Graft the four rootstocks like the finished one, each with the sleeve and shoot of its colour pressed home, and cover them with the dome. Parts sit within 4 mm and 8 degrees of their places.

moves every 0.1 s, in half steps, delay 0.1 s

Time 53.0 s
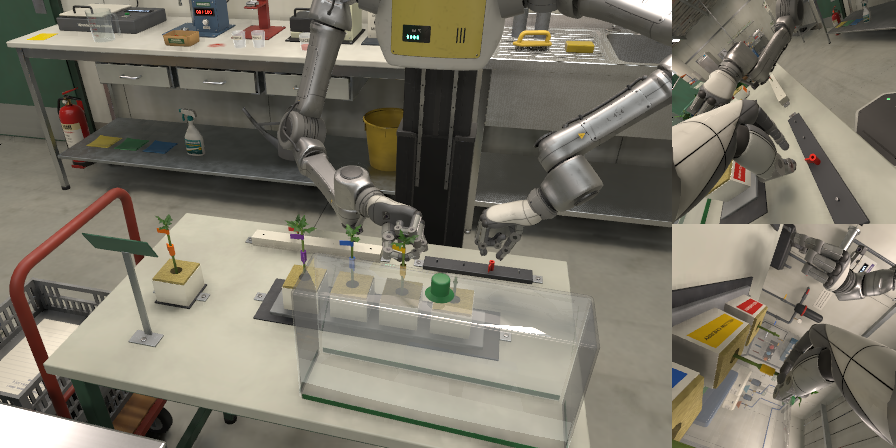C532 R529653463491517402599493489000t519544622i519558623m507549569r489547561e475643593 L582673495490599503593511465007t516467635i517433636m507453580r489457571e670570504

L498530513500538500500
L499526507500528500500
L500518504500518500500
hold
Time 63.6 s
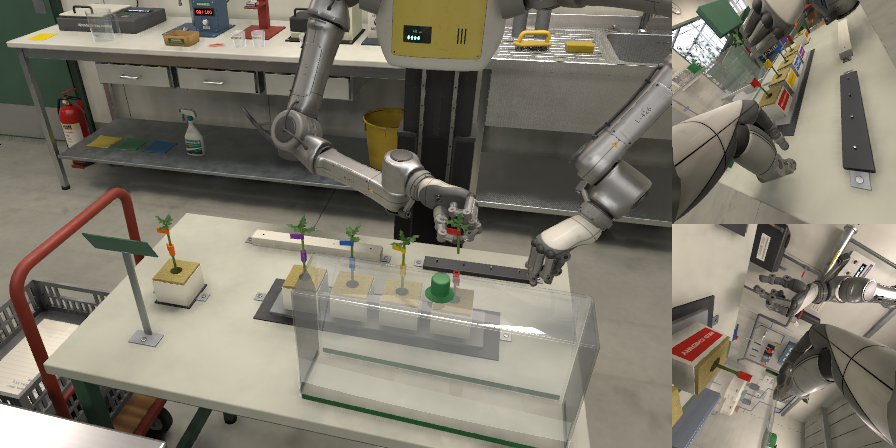C532 R555646462491518402599492489000t518543623i520557623m507549567r489547560e476637575 L601675472490599497594510533007t516466634i516433636m507453580r489456571e665549499

R492508472
R495508491
hold
hold
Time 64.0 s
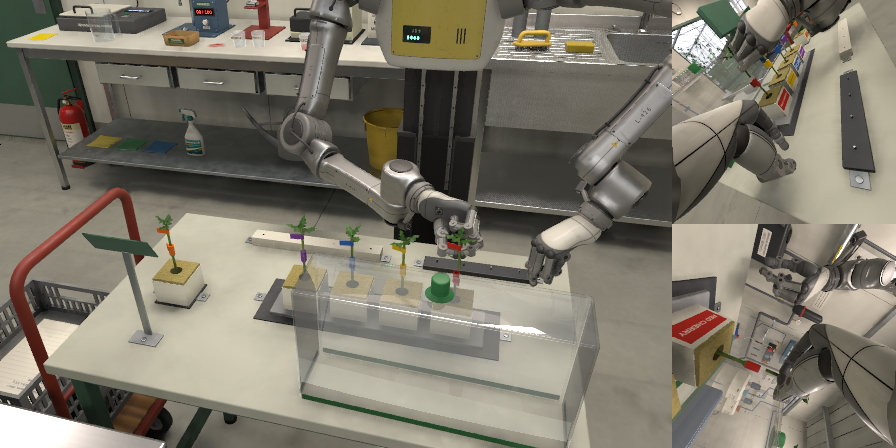C532 R554648456491519402599491489000t518543623i520557623m507549567r489547560e480638575 L601675472490599497594510533007t516466634i516433636m507453580r489456571e665549499

hold
hold
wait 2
R496496505 L496496502
hold
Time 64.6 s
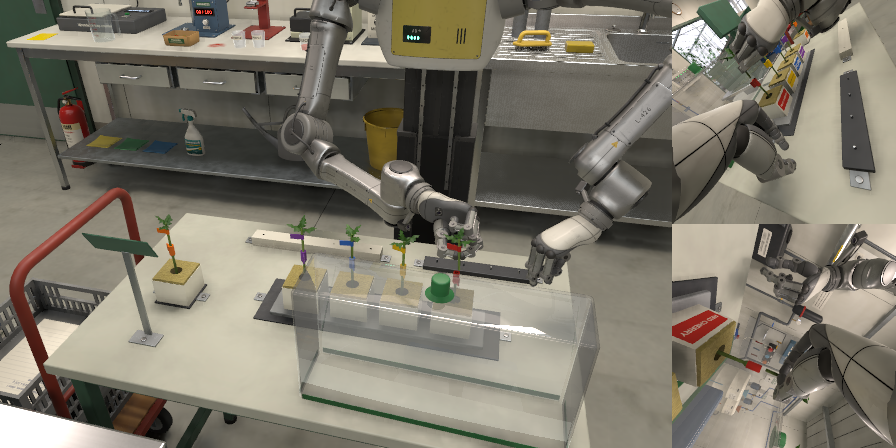C532 R554648456491519402599491489000t518543623i520557623m507549567r489547560e480638575 L601675472490599497594511533007t516466634i516433636m507453580r489456571e665549499

hold
L497498504
hold
R502496504
R504492503504498503500
